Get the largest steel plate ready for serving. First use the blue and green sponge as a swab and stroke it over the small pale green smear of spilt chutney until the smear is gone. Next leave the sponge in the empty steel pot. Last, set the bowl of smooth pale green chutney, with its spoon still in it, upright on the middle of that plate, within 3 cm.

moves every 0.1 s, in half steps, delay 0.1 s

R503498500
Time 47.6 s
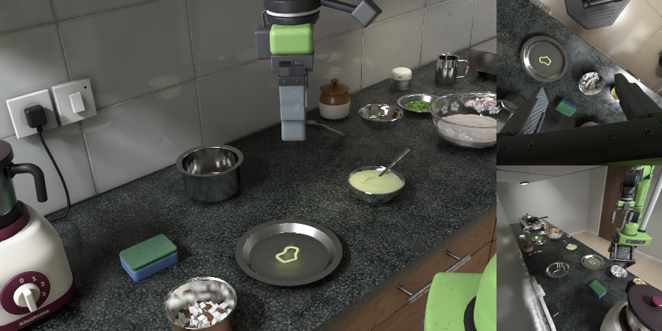C529 R513574412500600500488500401094e558498369

R503502500
R502514501e500516500
R502530501e500534500
R503544500e500546500
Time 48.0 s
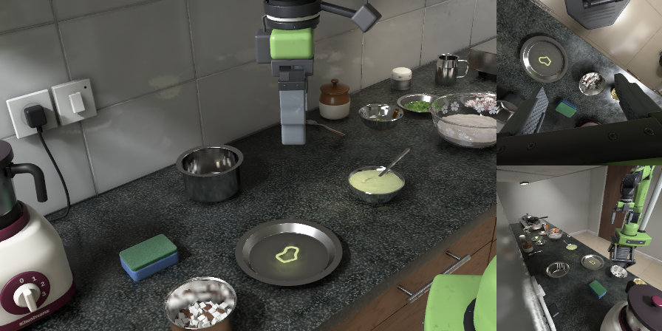C529 R513577412500600500488500401094e558499370

R501548498e500546500
R503546500e500544500
R502542501e500542500
R502538501e500540500
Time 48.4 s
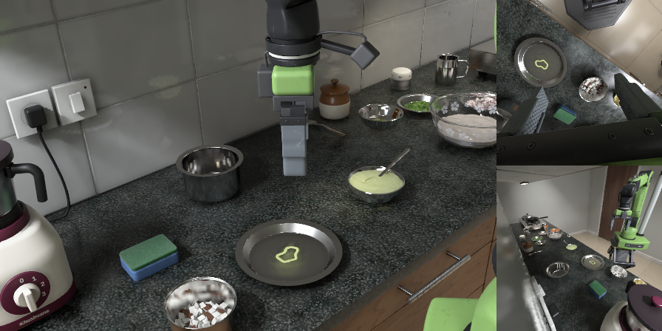C529 R513588412500600500488500401094e558509370

R503534500e501540498
R503536500e501540498
R503536500e500540500
R502536501e500540500
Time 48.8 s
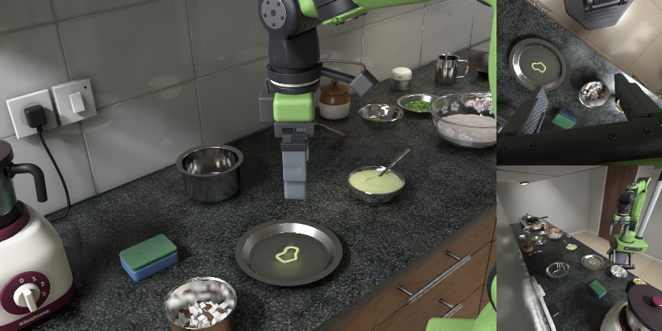C529 R513596412500600500488500401094e558517370

R500528500e503540500
R501514498e504528498
Re501510498
hold
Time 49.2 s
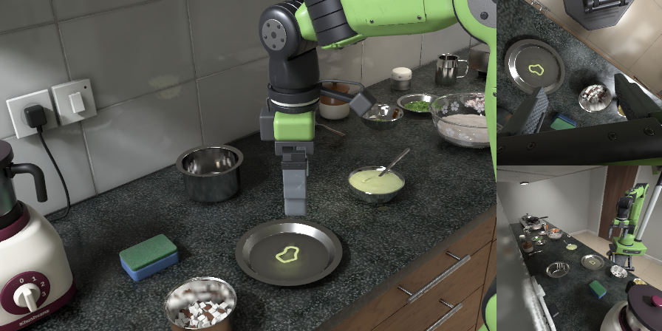C529 R513601412500600500488500401094e559526370

hold
hold
R500500503500502500500
R495504506499510504500
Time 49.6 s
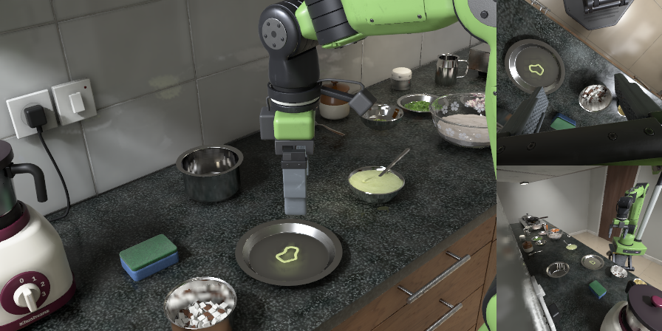C529 R513601412500600500488500401094e558525369

R484512513497522507500
R467522525494542511500
R450532536490562515500
R439538543485576519500
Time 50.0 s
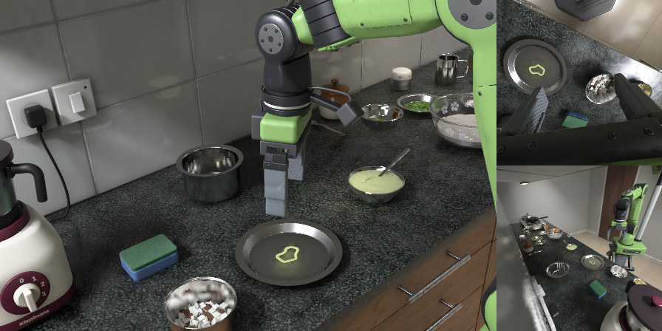C529 R507605416494600498464496407094e556527373

R437540546481582518500
R435540548478584518500
R432542548474584520500
R432542548471584517500
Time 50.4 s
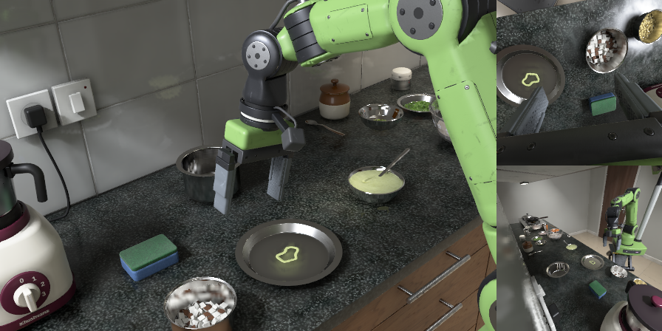C529 R493614427478597492419477446094e549533388

R432540548465582515500
R432538548463580514500
R432538548460578511500
R434540547457578512500
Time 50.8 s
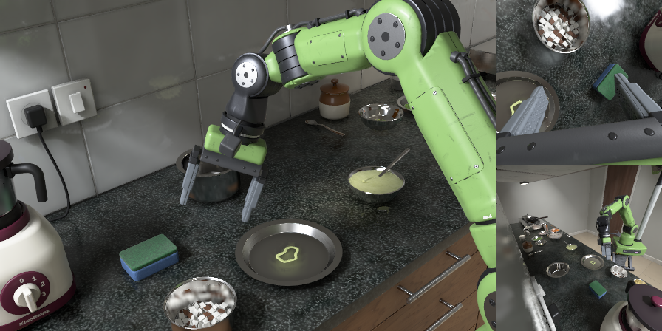C529 R478623437461591485408463510094e546545405

R432540548453576511500
R432538548448574510500
R434538549448572507500
R439536546449564505500
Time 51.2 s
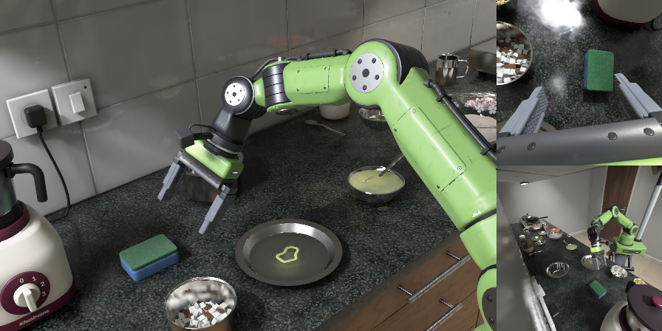C529 R463633448446581479433473569094e544563420

R446530538452556505500
R460522527463540504500
R476512517477524502500
R489504507490512502500
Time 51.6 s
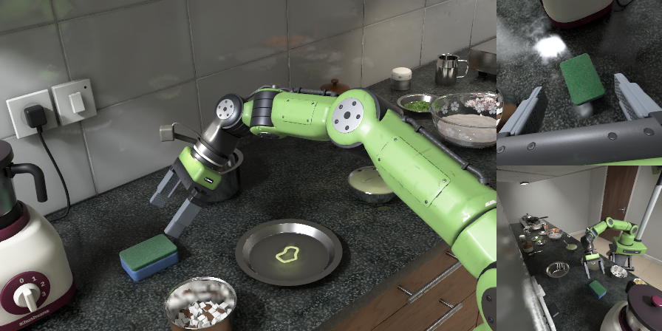C529 R453639456436573476463498593094e539583427

hold
hold
hold
hold
hold
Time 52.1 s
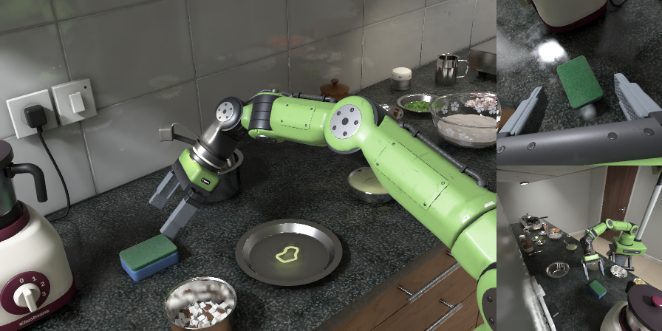C529 R452639456435572476466500594094e538586427

R503494497
hold
R503494497
hold
hold
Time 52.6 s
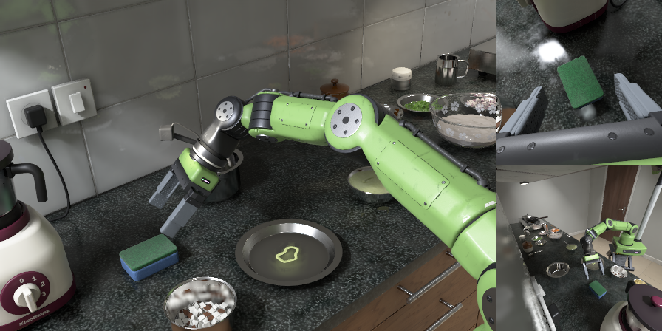C529 R452639456435572476466500594094e538585427

hold
R497510495
R492526494
R485546490
R478560490
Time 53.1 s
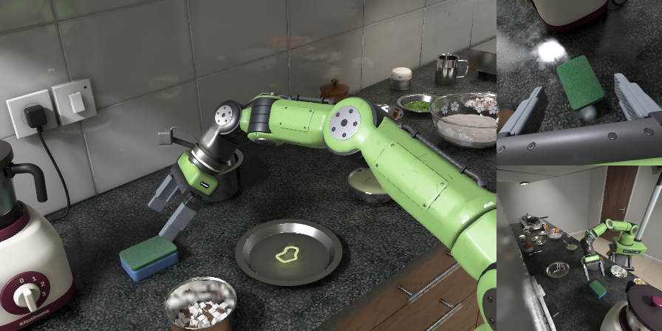C529 R451642456435572476466500594094e537587427

R479558491
R482550490
R486536491
R491524492
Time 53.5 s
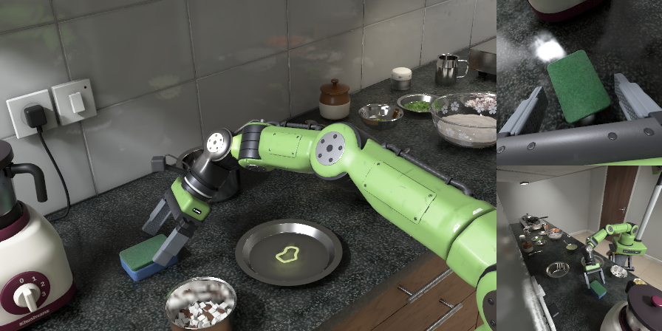C529 R446655454435572476466500594094e532597426

R495512496
hold
hold
R501496498500500500460
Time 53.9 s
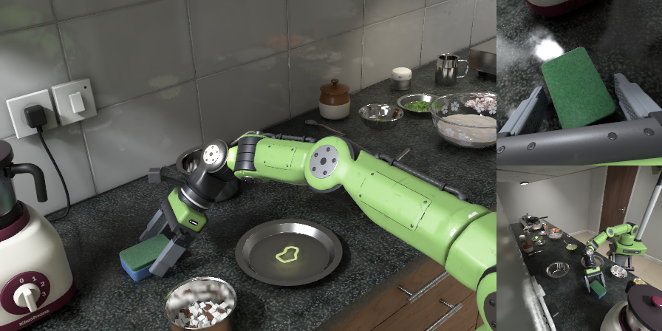C529 R444658453435572476466500594094e530601425

R501496498500500500460
R503496497500500500460
R503496497500500500460
R503496500500500500490
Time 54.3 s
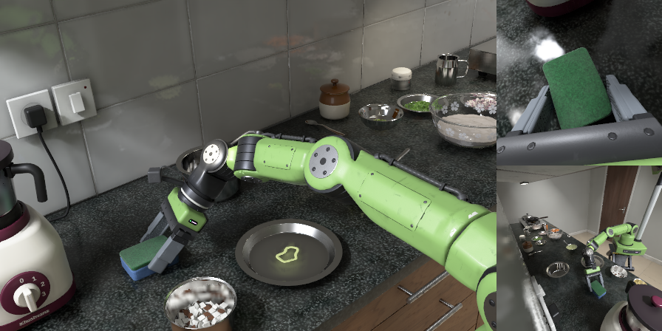C529 R444658453435572476466500594066e530601425

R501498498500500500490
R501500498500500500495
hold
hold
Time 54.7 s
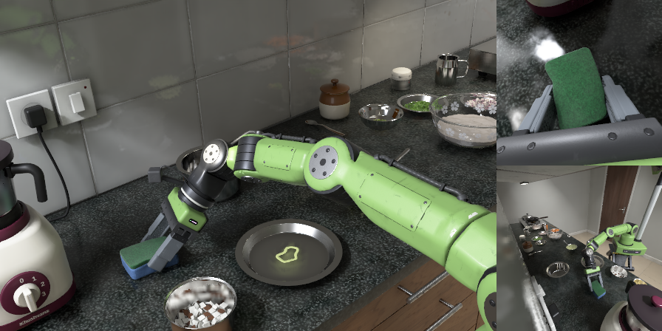C529 R444658453435572476466500594060e530601425

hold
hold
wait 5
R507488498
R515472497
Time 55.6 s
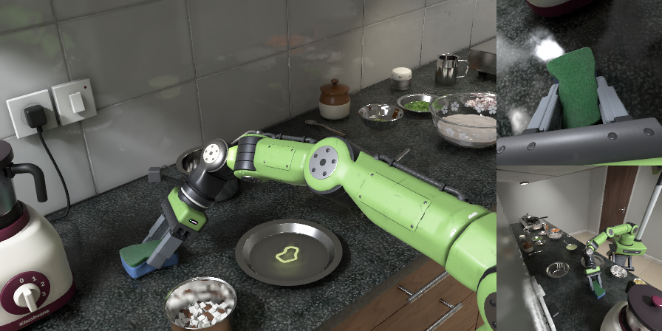C529 R445658453435572476466501594048e530601425

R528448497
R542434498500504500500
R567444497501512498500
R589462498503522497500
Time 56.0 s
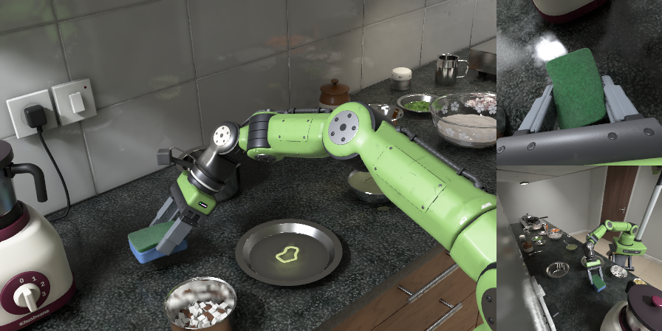C529 R452648453434572478468500595063e538589428

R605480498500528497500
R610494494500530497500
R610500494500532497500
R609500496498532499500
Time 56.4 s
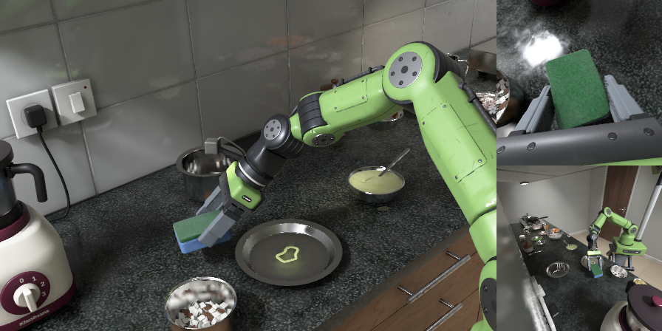C529 R474645453432573494490499600069e558568428

R611498497500532500500
R609498496499532502500
R601498497499530502500
R589500498499526502500
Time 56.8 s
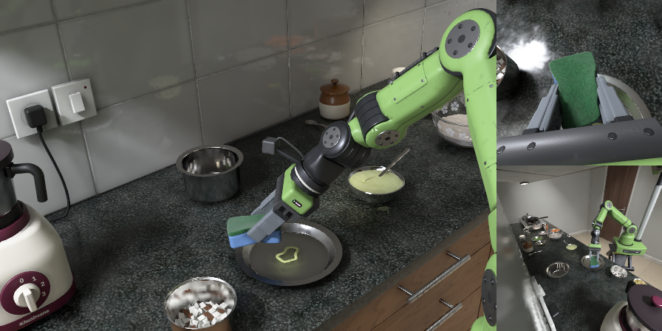C529 R498645453432573511515500599047e576557423

R565500499499518502500
R540498499500512503500
R518498500
hold
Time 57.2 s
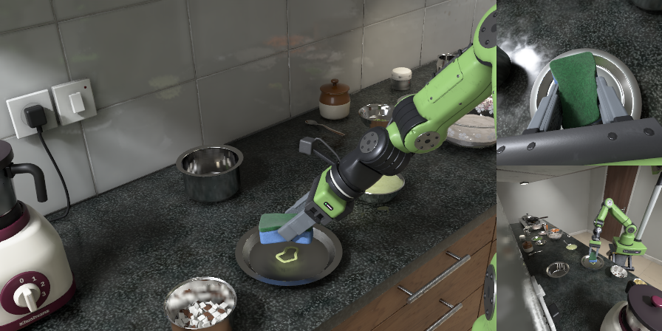C529 R510645453433572520528500596047e585553419

hold
R500498497
hold
R501506498
R501514498
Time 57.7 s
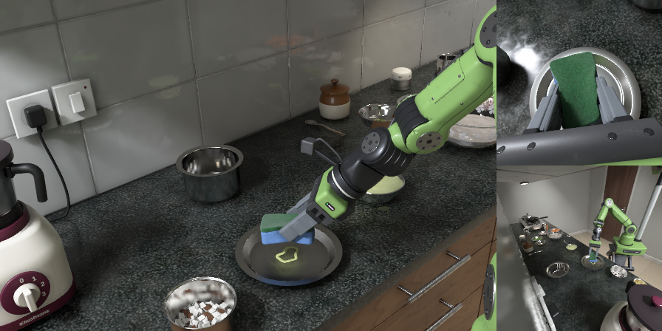C529 R511645452433572519528500596047e585553419

R498526499
R498538499
R498538499
R500528497
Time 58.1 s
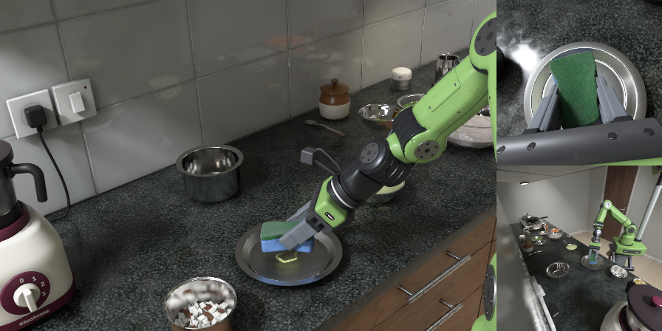C529 R510651452433572519528500596047e585558422

R498514493
R496504489
R497502487
R500500490
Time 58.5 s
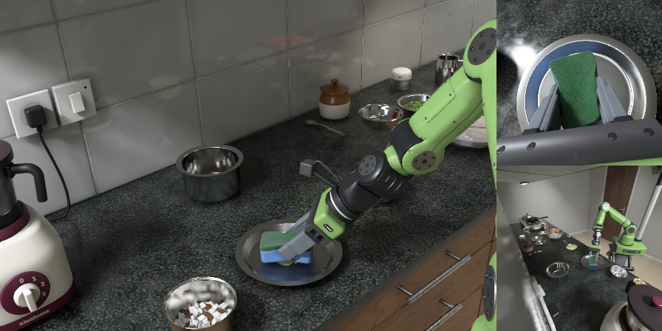C529 R510655451433572519528500596047e584561425

R504500498
R506500505
R506500512
R505500519
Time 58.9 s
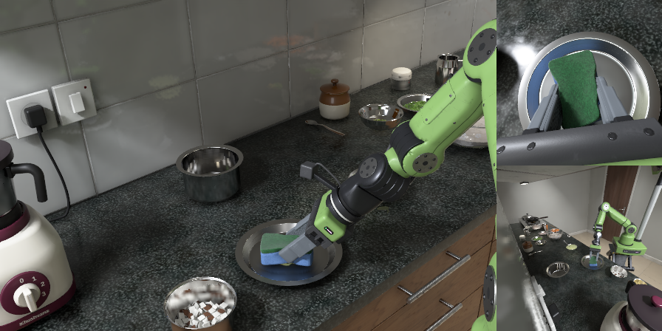C529 R510656451433572519528500596047e585561425

R501500521
R498500519
R492500509
R490500500
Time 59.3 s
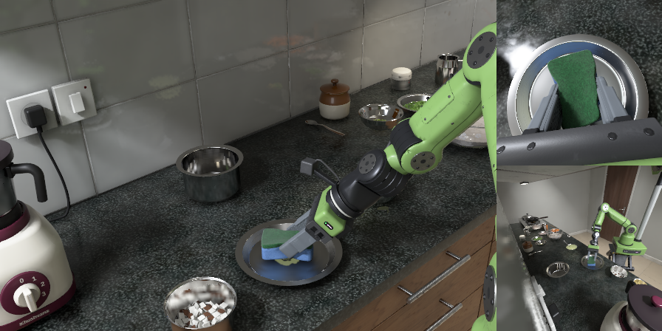C529 R510656455433572519528500596047e585563426

R490500487
R493500477
R496500471
R501502467
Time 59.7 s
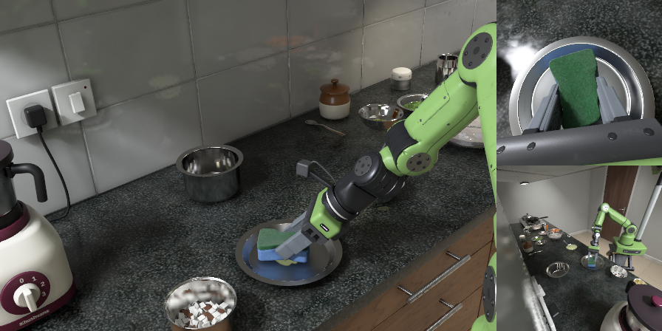C529 R508656454433571519528500596047e583563426

R507502472
R512500482
R517500498
R518500512
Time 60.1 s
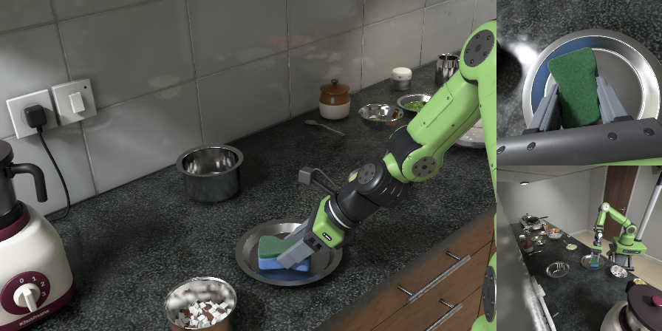C529 R509657448433571520528500596047e584561425

R520502526
R517502537
R510500539
R502500535
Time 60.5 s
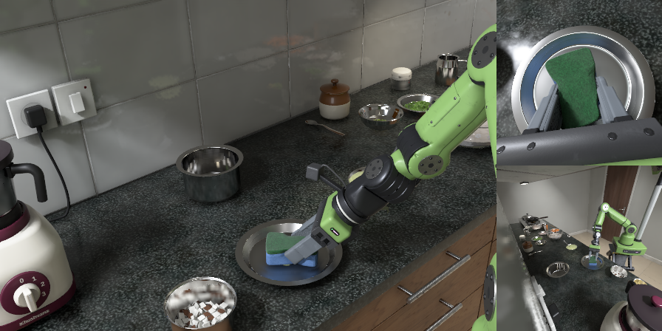C529 R513657453433571519528500596047e586563425

R495502519
R489502501
R487500481
R486500463
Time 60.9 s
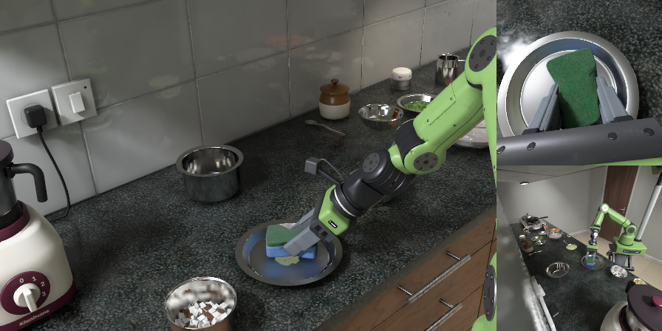C529 R512657457433571519528500596047e586564426

R491500454
R496500451
R503500461498500499500
R510500478
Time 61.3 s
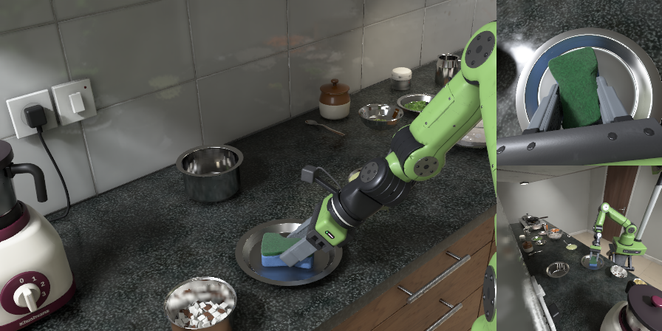C529 R510657449433571520528500596047e584562425

R514502499
R516502518
R512500536e515510504
R508500548
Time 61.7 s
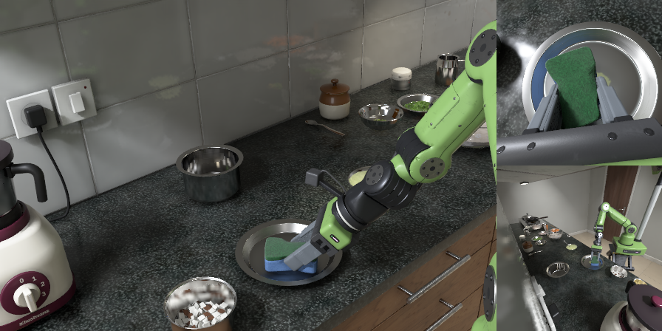C529 R512657448433572519528500596047e586561425

R499500546
R490500538
R482500519
R477500500
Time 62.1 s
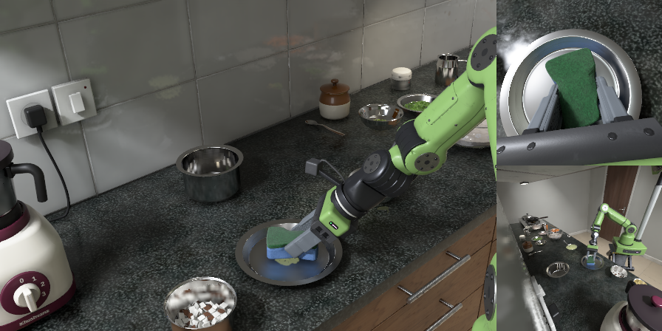C529 R512657457433572519528501596047e586564426

R475500480
R477500465
R484500472
hold
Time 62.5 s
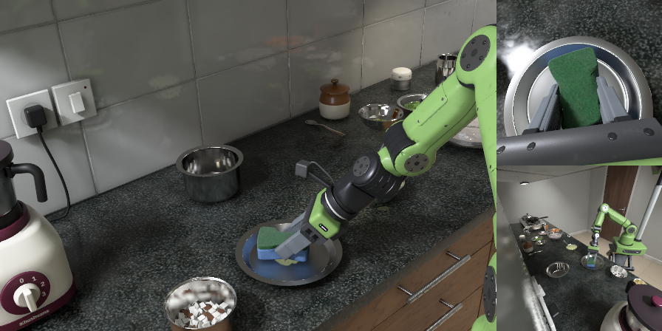C529 R508657455433572520528500596047e582563426

hold
hold
hold
R501500480
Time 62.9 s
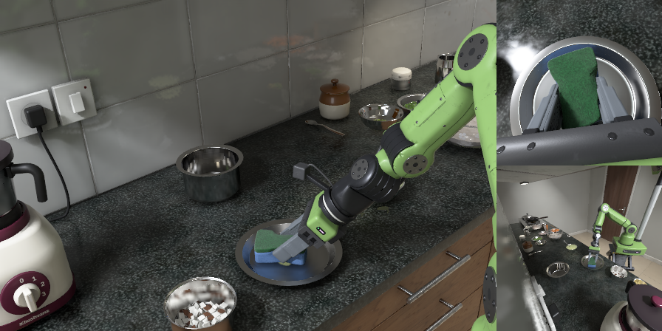C529 R507657453433572520528500596047e582563426

R502500466
R505500465
R508500478
R513500497
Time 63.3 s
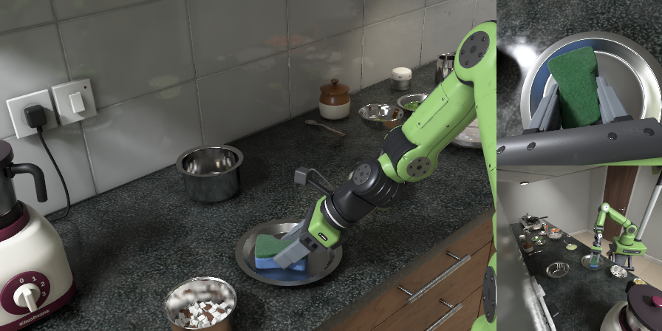C529 R508657449433572520528500596047e582562426

R516500515
R516500534
R512500546
R504500542
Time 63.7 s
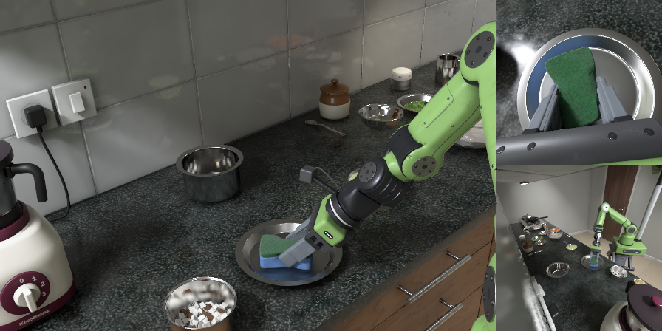C529 R510657451433572519528500596047e584562426

R498500532
R493500515
R488500498
R486500479
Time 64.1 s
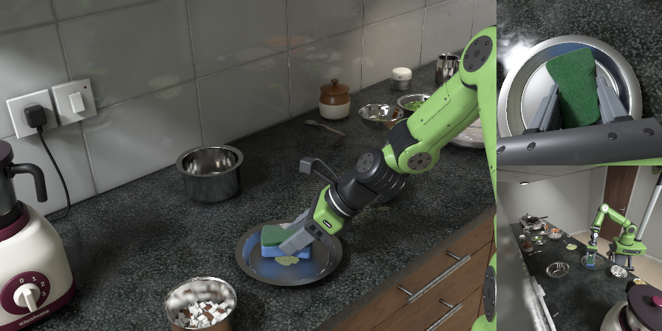C529 R510657458433572519528501596047e584564427

R489500463
R495500452
R503500451
R512500463
